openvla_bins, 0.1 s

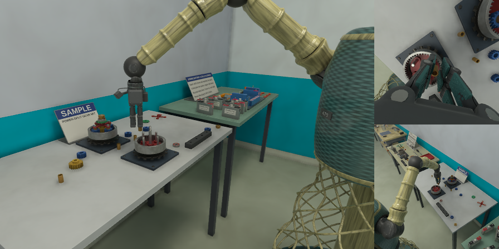R -216 -9 1015, -4 94 33, -16 -33 93, 15. Base. Camera 483, 3 -94 -33

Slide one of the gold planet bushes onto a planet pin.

129 129 128 128 128 128 1 128 128 128
